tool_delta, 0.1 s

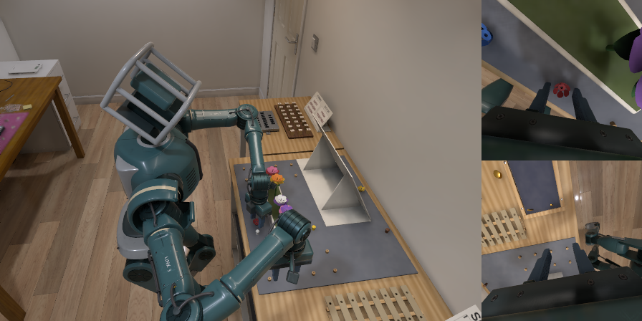R 133 780 450, 0 100 0, -99 0 -17, 42. L 80 970 790, 0 100 0, 56 0 -83, 43. Base. Camera 1000, 1 64 77, 100 -2 0

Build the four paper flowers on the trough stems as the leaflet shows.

L500500500500500500484 B500500500
